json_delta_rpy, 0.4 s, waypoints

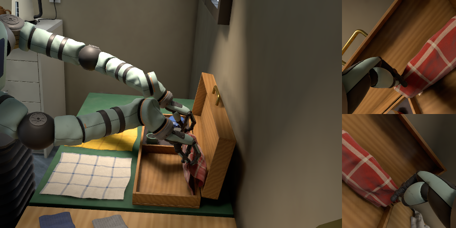R 722 -168 910, 18 0 -98, 98 0 18, 0, tips 9 47 99, 17 31 101, 3 56 104. L 723 35 911, 19 0 -98, -98 0 -19, 0, tips 8 -46 102, 17 -32 101, 3 -55 104. Base. Camera 630 -1145 1483, 3 92 -40, 100 0 8

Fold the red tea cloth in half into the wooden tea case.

{"right": {"position": {"x": -17.6, "y": 0.4, "z": -15.9}, "rotation": {"roll": 0.1, "pitch": 1.3, "yaw": 0.1}, "thumb": {"thumb_x": 7.4, "thumb_y": 20.3, "thumb_z": -13.2}, "index": {"index_x": -1.7, "index_y": -13.1, "index_z": -8.8}, "middle": {"middle_x": 1.3, "middle_y": -8.3, "middle_z": -2.7}}, "left": {"position": {"x": -18.6, "y": 1.1, "z": -15.7}, "rotation": {"roll": -0.1, "pitch": 1.4, "yaw": 0.3}, "thumb": {"thumb_x": 9.7, "thumb_y": -29.1, "thumb_z": -19.3}, "index": {"index_x": -2.8, "index_y": 15.9, "index_z": -11.3}, "middle": {"middle_x": 1.0, "middle_y": 10.8, "middle_z": -3.6}}}
